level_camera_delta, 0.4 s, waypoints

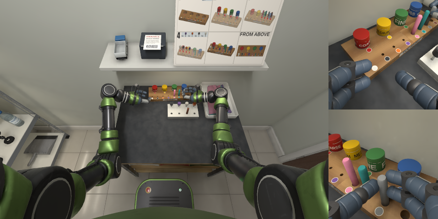R 140 711 598, -58 41 70, 77 -2 64, 7, tips 0 -13 145, 12 11 146, -12 11 147. L -109 671 524, 53 62 59, 74 0 -67, 29, tips 0 24 145, 12 -22 147, -12 -23 147. Base. Head 0 57. Camera 787, 0 84 54, 100 0 0

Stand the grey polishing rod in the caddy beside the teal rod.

R500501500500500500499t500500500i500501500m500501500 L500500500500500500501t500500500i500500500m500500500 B500500500
